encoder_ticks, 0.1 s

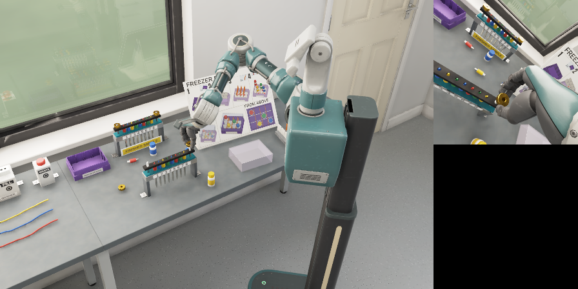R joints 107 44 -117 126 63 -96 130, 470 -169 170, -1 -1 -100, 66 -75 0, 20, tips 15 27 124, 24 62 126, 6 62 125, -10 42 56, -22 42 51. Torso joints 701. Base. Camera 158 1112 1163, 13 -79 -61, -99 -16 1
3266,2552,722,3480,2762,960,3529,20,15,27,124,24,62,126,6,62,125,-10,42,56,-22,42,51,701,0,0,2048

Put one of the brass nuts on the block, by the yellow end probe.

3260,2551,720,3478,2756,963,3532,6,16,38,121,23,56,124,6,56,123,-11,42,57,-22,42,51,701,0,0,2048
